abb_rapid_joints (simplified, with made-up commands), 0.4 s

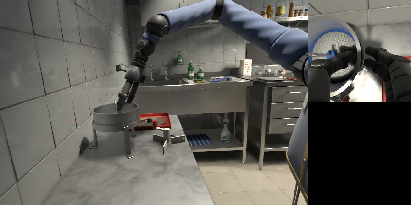R joints 133 35 -124 116 -48 9 -114, 782 -75 966, 36 28 -89, 32 -93 -17, 22, tips 0 -23 176, 15 21 178, -15 21 178. Torso joints 487. Camera 345 583 1147, 39 -89 -22, -92 -39 -5
MoveAbsJ [132.5,34.6,-123.8,115.7,-47.5,9.2,-114.0], v10, fine, tool0;
g_MoveTo 21.7;
Set_thumb [0.0,-23.1,176.4];
Set_index [15.2,20.8,177.8];
Set_middle [-15.2,21.5,177.7];
Set_torso [487.3];

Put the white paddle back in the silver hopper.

MoveAbsJ [133.7,34.6,-123.4,115.3,-48.1,10.7,-113.9], v50, fine, tool0;
g_MoveTo 46.4;
Set_thumb [0.0,-35.7,176.2];
Set_index [15.2,34.9,177.8];
Set_middle [-15.2,34.4,177.9];
